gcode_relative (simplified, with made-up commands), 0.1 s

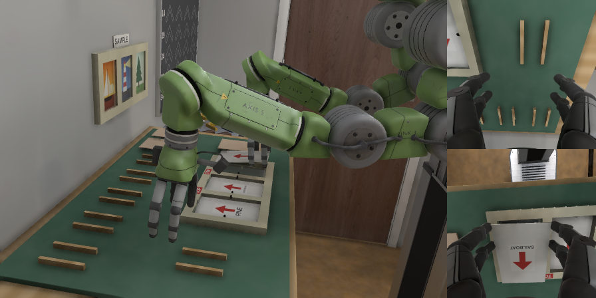R 379 -156 79, -13 3 -99, 4 100 2, 96, tips 18 -57 147, 18 56 147, -18 56 146, -18 -56 146. L 522 274 98, 7 -3 -100, 3 100 -3, 108, tips 18 62 147, 18 -61 147, -18 -62 147, -18 62 147. Base. Camera 352 924 489, 12 -93 -35, -99 -15 7

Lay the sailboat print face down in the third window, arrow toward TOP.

T1 G91 G1 X0.0 Y-0.3 Z-2.5 A-0.2 B0.5 C0.2 S81.6
T2 G91 G1 X0.1 Y0.7 Z-0.7 A0.6 B0.4 C0.7 S107.4
